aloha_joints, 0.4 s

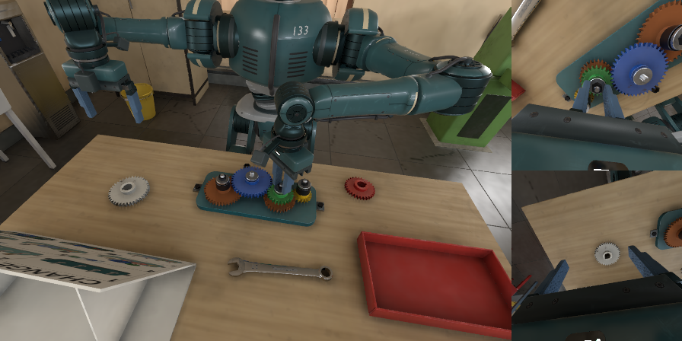R joints 99 76 -79 116 -79 107 -138, 366 -347 182, 0 0 -100, -1 100 0, 110. L joints 96 27 -95 104 -85 86 30, 419 65 77, -1 0 -100, -73 -68 0, 25. Torso joints 353. Base. Camera 822 56 502, -71 -10 -69, -16 99 3
[1.672, 0.469, -1.666, 1.823, -1.491, 1.506, 0.526, 0.23, 1.734, 1.322, -1.372, 2.030, -1.371, 1.876, -2.406, 1.00, 0.353, 0.000, 0.000, 0.000]

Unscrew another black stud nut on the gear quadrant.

[1.657, 0.470, -1.649, 1.821, -1.498, 1.519, -0.390, 0.23, 1.734, 1.321, -1.372, 2.030, -1.371, 1.877, -2.406, 1.00, 0.353, 0.000, 0.000, 0.000]
